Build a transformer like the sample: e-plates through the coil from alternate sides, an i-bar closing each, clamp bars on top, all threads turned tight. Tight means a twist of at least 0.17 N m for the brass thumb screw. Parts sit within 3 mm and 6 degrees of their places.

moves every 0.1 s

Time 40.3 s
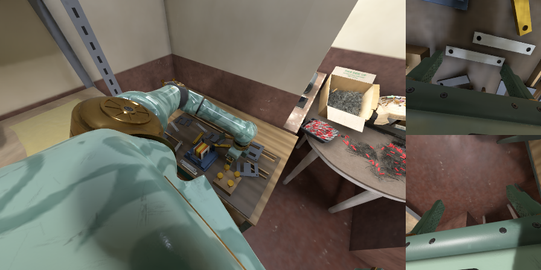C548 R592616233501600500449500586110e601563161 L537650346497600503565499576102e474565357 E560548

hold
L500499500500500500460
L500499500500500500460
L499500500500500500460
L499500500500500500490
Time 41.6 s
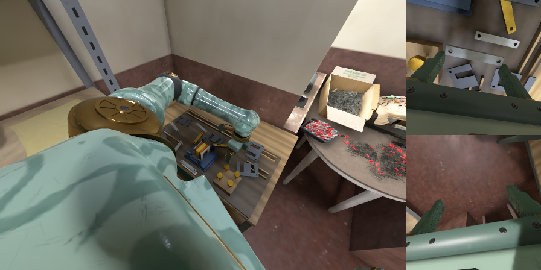C548 R592616233501600500449500586110e601563161 L534635345498600503565499576095e468558360 E560548

L459496494499498500500
L454511493499498500500
L456520493
L467519494500499500500
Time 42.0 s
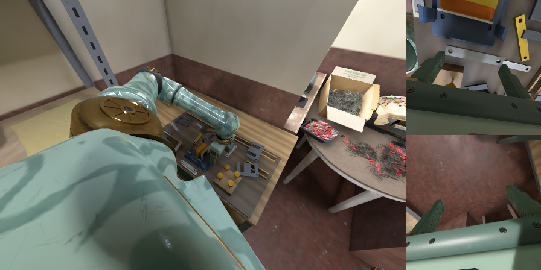C548 R593616233501600500449500586110e601563161 L517637343498600503563499578095e453554359 E560548

L478514496
L489507498
hold
hold
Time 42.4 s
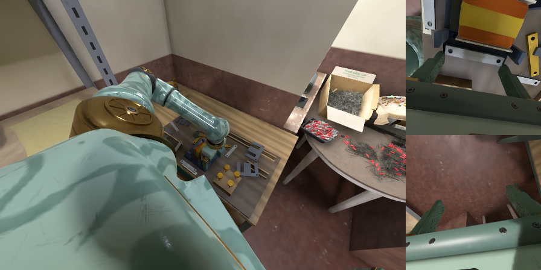C548 R592616233501600500449500586110e601563161 L509642342498600503562499578095e449554358 E560548

hold
L499500502500499501500
L497501504499499501500
L496501504
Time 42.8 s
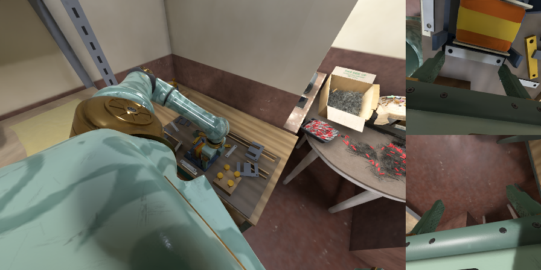C548 R592616233501600500449500586110e601563161 L509642343497600502562500579095e449554358 E560548

L495501503
L494500503
L495500504
L497501502
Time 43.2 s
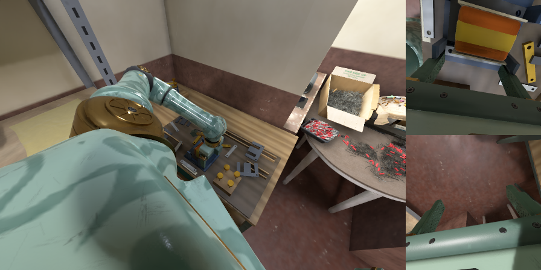C548 R592616233501600500449500586110e601563161 L507643344497600502562501579095e447553358 E560548

L499502500
L499502500
L499500500500500500510
L499500500500500500508
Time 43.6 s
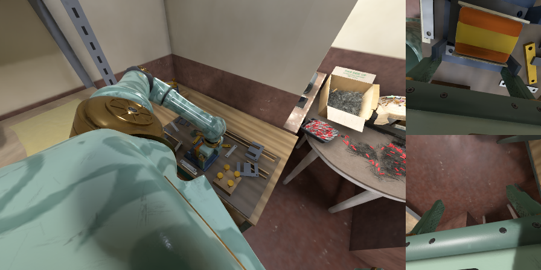C548 R592616233501600500449500586110e601563161 L506643344497600502562501579104e447553358 E560548

L500500500
L503499498
L506499495
L505499496
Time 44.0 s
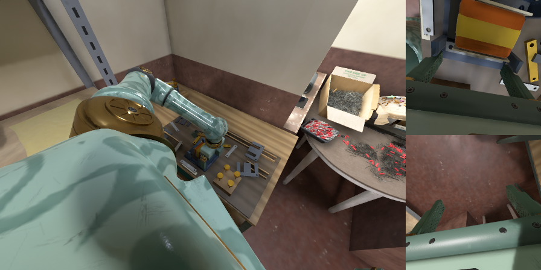C548 R592616233501600500449500586110e601563161 L508643343497600502562501579103e448554358 E560548

hold
hold
L499500500500500500460
L499500499500500500460
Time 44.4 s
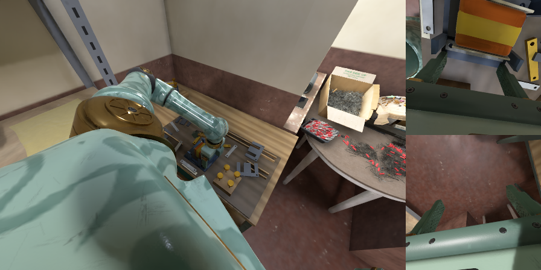C548 R592616233501600500449500586110e601563161 L508643343497600502562501579073e449554358 E560548

L500499499500500500472
L500499500
hold
L499500501
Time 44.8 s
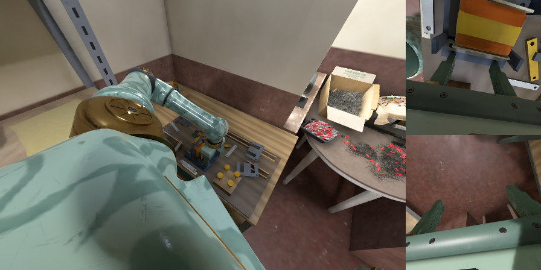C548 R592616233501600500449500586110e601563161 L508643343497600502562501579060e449554358 E560548

L498500501
L496500502
L495500503
L496499503
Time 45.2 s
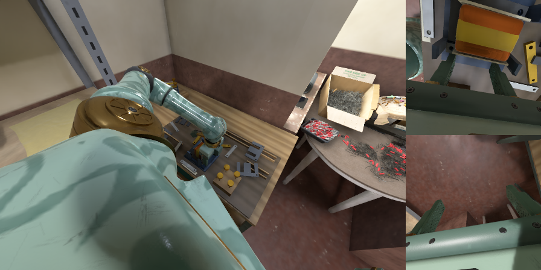C548 R592616233501600500449500586110e601563161 L506643344497600502562501579060e447553358 E560548

L497499503
hold
hold
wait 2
L501495499
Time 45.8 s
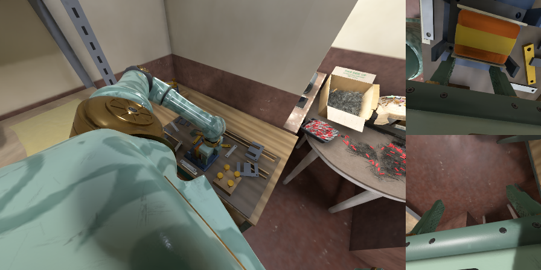C548 R592616233501600500449500586110e601563161 L506643345497600502562501579060e447553358 E560548

L503488497
L510478495501505500500
L518470493502511500477
L531467489504521500500
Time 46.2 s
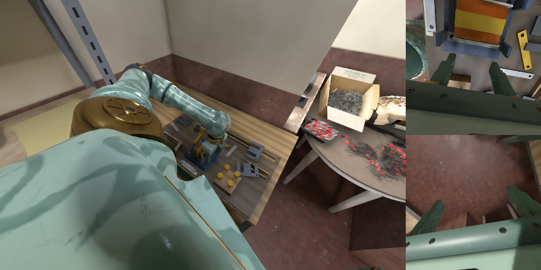C548 R593616233501600500449500586110e601563161 L510634343497600503568499573060e448551359 E560548

L544468486506530500500e539504507
L552476483507536500500
L556486482508539499500
L553500482507538497500
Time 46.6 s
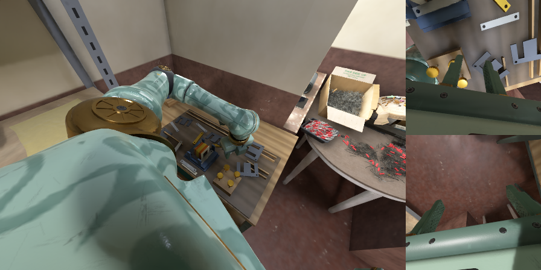C548 R592616233501600500449500586110e601563161 L532624336502599514596494529037e468555361 E560548

L548513483506534496500
L534526487504525496500
L520533492502515497500
L509529497501507498500
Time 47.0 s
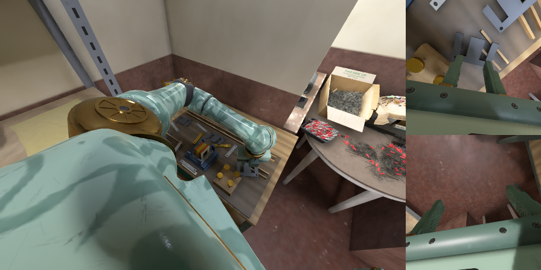C548 R592616233501600500449500586110e601563161 L548634330512598517599489489037e481564357 E560548

L502520499
L499511500
hold
hold
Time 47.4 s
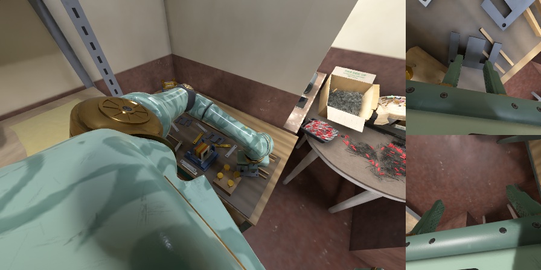C548 R592616233501600500449500586110e601563161 L549639330513598517599489488037e481567356 E560548

hold
L500503501
L501507501499500501500
L501512502
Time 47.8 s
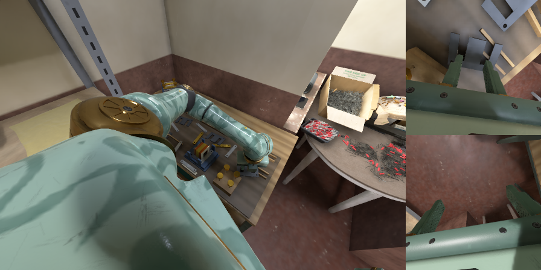C548 R593616233501600500449500586110e601563161 L549641331513598517599489488037e481567355 E560548

L501515503
L501513502
L501509501
hold
